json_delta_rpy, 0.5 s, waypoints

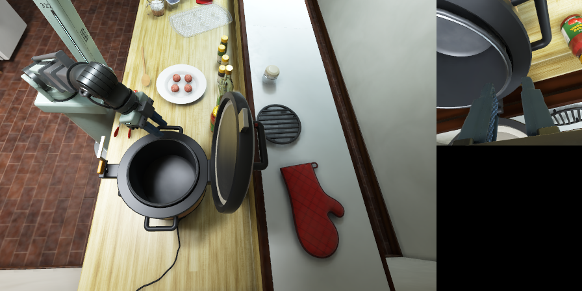R 463 621 107, 10 49 -87, -98 20 0, 29. Camera 765 759 680, -39 8 -92, 2 100 8

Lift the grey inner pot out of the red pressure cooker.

{"arm": {"position": {"x": 7.9, "y": 34.2, "z": -63.4}}}
